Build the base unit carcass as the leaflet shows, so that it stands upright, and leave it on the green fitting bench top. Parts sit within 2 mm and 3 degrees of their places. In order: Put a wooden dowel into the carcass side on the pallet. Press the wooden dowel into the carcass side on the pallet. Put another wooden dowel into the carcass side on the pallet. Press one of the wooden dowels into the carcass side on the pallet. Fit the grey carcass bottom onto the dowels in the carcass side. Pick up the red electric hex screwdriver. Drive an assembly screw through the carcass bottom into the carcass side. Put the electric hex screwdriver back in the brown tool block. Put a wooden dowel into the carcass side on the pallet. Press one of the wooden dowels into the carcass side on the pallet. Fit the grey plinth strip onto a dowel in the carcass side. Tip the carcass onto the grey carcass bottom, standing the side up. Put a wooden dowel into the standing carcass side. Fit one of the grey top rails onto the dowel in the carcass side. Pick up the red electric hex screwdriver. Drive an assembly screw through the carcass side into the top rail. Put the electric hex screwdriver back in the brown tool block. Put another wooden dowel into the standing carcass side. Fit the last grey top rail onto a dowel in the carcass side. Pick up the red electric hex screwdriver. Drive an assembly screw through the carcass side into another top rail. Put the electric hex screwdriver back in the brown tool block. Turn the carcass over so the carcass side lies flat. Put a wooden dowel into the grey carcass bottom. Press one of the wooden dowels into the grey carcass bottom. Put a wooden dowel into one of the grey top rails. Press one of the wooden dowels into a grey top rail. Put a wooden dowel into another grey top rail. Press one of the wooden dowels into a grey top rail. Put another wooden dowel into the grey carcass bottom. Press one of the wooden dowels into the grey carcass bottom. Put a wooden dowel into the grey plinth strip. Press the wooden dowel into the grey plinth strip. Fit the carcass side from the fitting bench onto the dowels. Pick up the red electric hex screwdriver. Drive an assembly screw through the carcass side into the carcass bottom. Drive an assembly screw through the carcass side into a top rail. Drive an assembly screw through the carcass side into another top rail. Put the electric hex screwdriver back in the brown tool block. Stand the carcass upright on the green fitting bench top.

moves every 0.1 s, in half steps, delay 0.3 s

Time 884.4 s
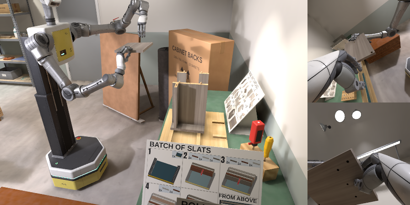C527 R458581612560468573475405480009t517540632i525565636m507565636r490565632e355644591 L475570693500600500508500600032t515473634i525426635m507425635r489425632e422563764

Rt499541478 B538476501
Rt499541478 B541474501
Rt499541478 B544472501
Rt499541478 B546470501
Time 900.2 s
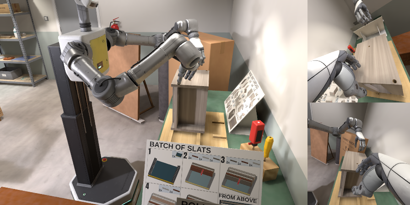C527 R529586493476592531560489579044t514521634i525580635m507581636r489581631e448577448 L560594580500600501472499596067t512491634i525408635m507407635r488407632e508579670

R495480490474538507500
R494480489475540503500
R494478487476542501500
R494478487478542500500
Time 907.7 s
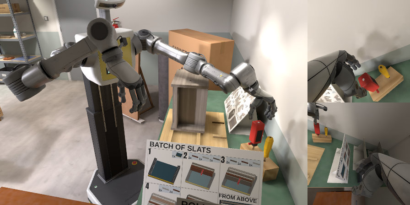C527 R477575410488598513577517439044t514521634i525580635m507581636r489581631e383560428 L615625459500600501400500492067t512491634i525408635m507407635r488407632e551584539

L498514506500494500500
L496532509500486500500e480500479
L496544509
L498548506500496500500
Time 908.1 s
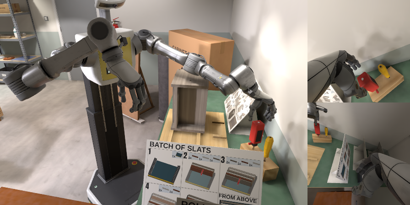C527 R477575410488598513577517439044t514521634i525580635m507581636r489581631e383560428 L615625460500600500400500491067t512491634i525408635m507407635r488407632e550584539

L498552506
L498548506
L497542507
L497530507
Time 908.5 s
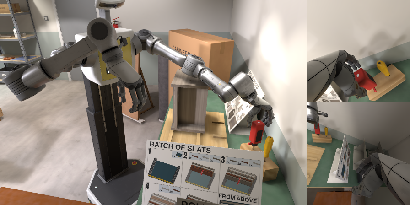C527 R477575410488598513577517439044t514521634i525580635m507581636r489581631e383560428 L614636460500600500401500485067t512491634i525408635m507407635r488407632e547587537

L497514507
hold
hold
hold
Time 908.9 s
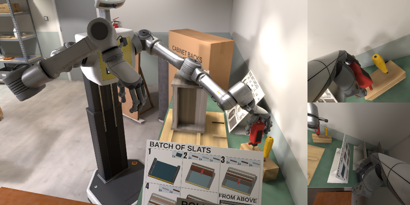C527 R477575410488598513577517439044t514521634i525580635m507581636r489581631e383560428 L614644460500600501401500485067t512491634i525408635m507407635r488407632e545590535

L496498505
Lt500499500i500502500m500502500r500501500
Lt501496500i500505500m500505500r500504500
Li500505500
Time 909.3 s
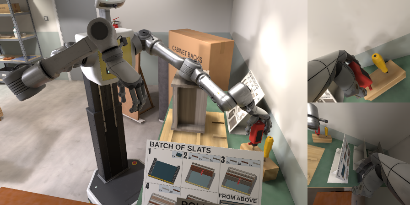C527 R477575410488598513577517439044t514521634i525580635m507581636r489581631e383560428 L615644460500600500401500485067t512491634i525408635m507407635r488407632e544590535

Li500505500m500505500r500505500
Lt501497500i500505500m500505500r500505500
Lt501497500i500505500m500505500r500505500
L497498507t501496500i500505500m500505500r500505500
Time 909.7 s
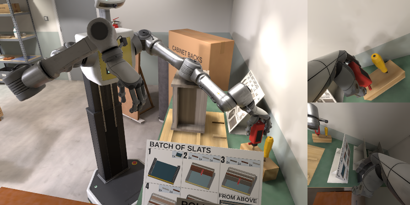C527 R477575410488598513577517439044t514521634i525580635m507581636r489581631e383560428 L614644460500600500401500485059t512487634i525413635m507412635r489411632e544590535

Lt501496500i500505500m500505500r500506500
Lt501496500i500505500m500505500r500506500
Lt501496500i500505500m500505500r500506500
Lt501495500i500505500m500505500r500506500
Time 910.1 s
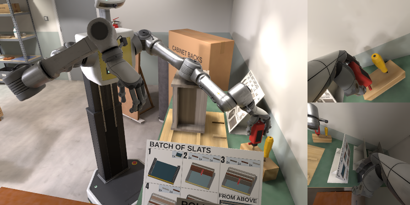C527 R477575410488598513577517439044t514521634i525580635m507581636r489581631e383560428 L614644460500600500401500485048t513483634i525419635m507419635r489418632e544590535

Lt501495500i500499500m500501500r500506500
Lt501495500i500499500r500506500
Lt501490498i499507498m500504498
Lt503470491i498520495m499512496r500506498
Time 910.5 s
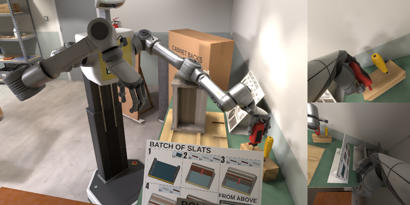C527 R477575410488598513577517439044t514521634i525580635m507581636r489581631e383560428 L615644460500600500401500485040t514479634i525423636m507423636r489425632e544590535

Lt504461486i498525493m499515495r500508498
Lt504462486i498523493r500507498
Lt504461486i498523493m500514496
Lt504460485i497524493
Lt504460484i497525492m500515495r501506498
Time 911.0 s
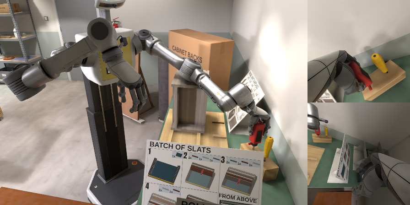C527 R477575410488598513577517439044t514521634i525580635m507581636r489581631e383560428 L615645460500600500401500485036t514476634i525424635m507424635r488430631e544590535

Lt504459484
Lt504458483i498526492m499516495
Lt504457482i498526491
L495496509t504457482
L494496510t504457482
Lt504458482
Lt504458482
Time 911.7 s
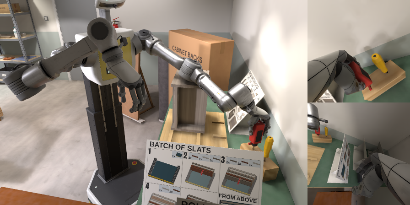C527 R477575410488598513577517439044t514521634i525580635m507581636r489581631e383560428 L615644460500600500401500485036t514475634i525424635m506423636r489430631e545590536

Lt504455481i497528491m500517494r500507498
Lt505451477i497530489m499518493
L496490509t506449475i497532488m499519493r500508498
L496470509t506449475
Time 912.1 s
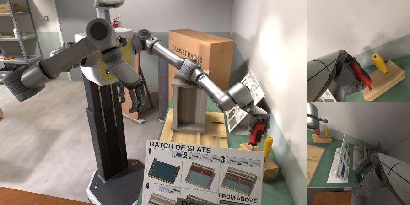C527 R476575410488598513577517439044t514521634i525580635m507581636r489581631e383560428 L614644460501600500401501485036t514476634i525424635m507424636r489430631e545591536

L501450509t506449475r501500500
L500438506t506449475r500492502
L496434505t506449475m499520492
L494432504t506449475r500498501
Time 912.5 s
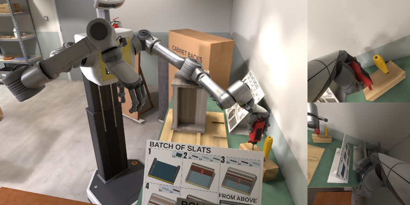C527 R477575410488598513577517439044t514521634i525580635m507581636r489581631e384560428 L614639461500600500401500485035t514475634i528424636m507423636r489435630e547589538

L494434504t506450476r500508497
L496434505t506450476e503462493
L500432506t506449475r500503499e503458493
L500428506t506449475i494532487r500495502
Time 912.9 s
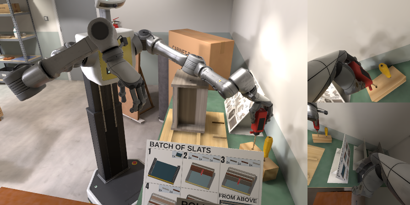C527 R477575410488598513577517439044t514521634i525580635m507581636r489581631e383560428 L614625460500600500401500485035t514475634i528424636m508423636r489431631e550584539

L498432506t506449475m498521492r500493502
L498446506t506449475
L498466506t506449476m498520492r500505498
Lt506449475r500508498
